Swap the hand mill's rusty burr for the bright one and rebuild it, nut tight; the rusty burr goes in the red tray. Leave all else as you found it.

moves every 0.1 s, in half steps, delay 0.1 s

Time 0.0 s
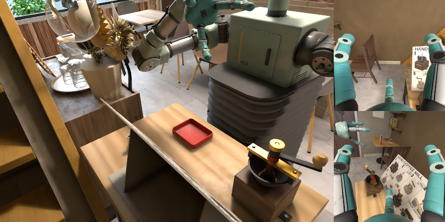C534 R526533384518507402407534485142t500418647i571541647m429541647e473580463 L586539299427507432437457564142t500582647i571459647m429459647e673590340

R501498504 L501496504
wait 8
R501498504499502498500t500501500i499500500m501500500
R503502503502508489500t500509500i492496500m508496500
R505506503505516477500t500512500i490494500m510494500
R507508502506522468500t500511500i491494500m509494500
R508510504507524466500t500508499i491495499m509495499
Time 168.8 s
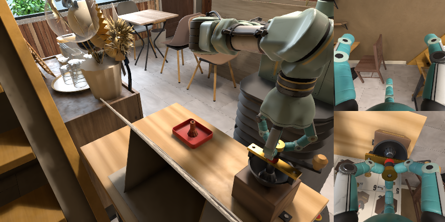C534 R554590338499600500526500403023t500481631i517509632m483509631e524544401 L610539270427507432437457564142t500582647i571459647m429459647e696590311

R502496506500512500500
hold
hold
R501496504500494500500t500506497i489495493m509495494
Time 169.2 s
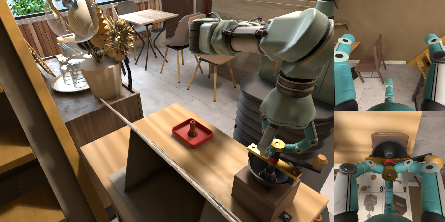C534 R554590338500600500515500401023t500481631i517509632m483509631e524545401 L610539270427507432437457564142t500582647i571459647m429459647e696590311

R501496504500486500500t500502499i496498498m503498498
R502496506500470500500t500499500i501500500m499500500
R501496504498452501500t500498500i502501500m499501500
R501496504500422500500t500497500i503501500m498502500
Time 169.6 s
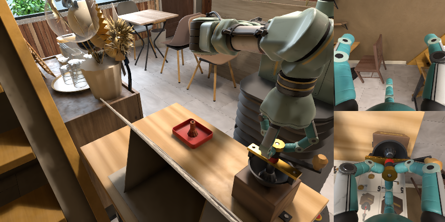C534 R554590338500600500526500403026t500480631i518511632m481510632e524544401 L610539270427507432437457564142t500582647i571459647m429459647e696590311

R501496504500398500500t500497500
R501498504500384500500e504490501
R501498504500378500500i501500500
R501498502500376500500t500499500i501501500m499501500
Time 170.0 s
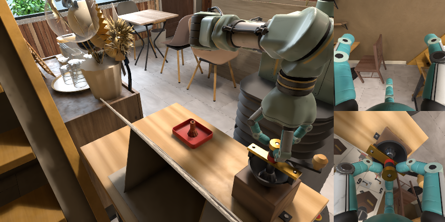C534 R554589338500600500577500436031t500477631i520511632m480511632e524542402 L610539270427507432437457564142t500582647i571459647m429459647e696590311

R501496502500376500500
R501496504499376498500t500499501
R501498504499378498500
R501498504500378500500t500499501
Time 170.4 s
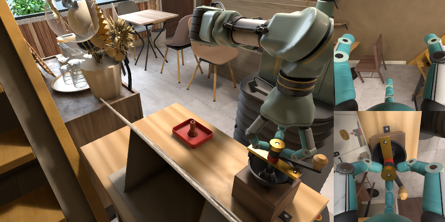C534 R554589338500600500600500508033t500476632i521512632m479512632e525539402 L610539270427507432437457564142t500582647i571459647m429459647e696590311

R499498503498376501500
R501496502498376501500
R501498504500376500500
R501496504500378500500e506494498
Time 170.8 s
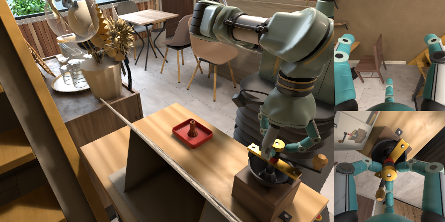C534 R554590338500600500567500574033t500475633i521512632m479512632e526536403 L610539270427507432437457564142t500582647i571459647m429459647e696590311

R499498504500376500500
R499498504500376500500
R499498504500376500500
R501496502500378500500
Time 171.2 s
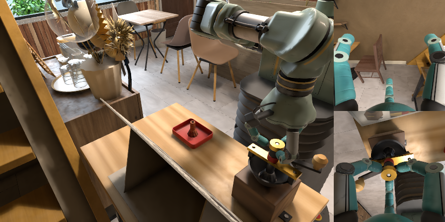C534 R554590338500600501496499600033t500475633i521512632m479512632e526534403 L610539270427507432437457564142t500582647i571459647m429459647e696590311

R501496502500378500500
R501498502500376500500
R501498504499376498500
R501498504499376498500
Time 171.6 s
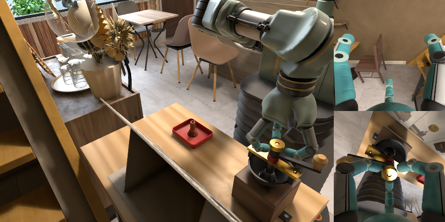C534 R554590338500600501428499570033t500475633i521512632m479512632e527532404 L610539270427507432437457564142t500582647i571459647m429459647e696590311

R501496504500384500500
R501496504498418501500
hold
hold
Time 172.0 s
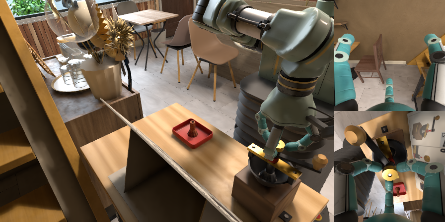C534 R554589338500600500401500515033t500475633i521512632m479512632e528530404 L610539270427507432437457564142t500582647i571459647m429459647e696590311

hold
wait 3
R499500503
hold
hold
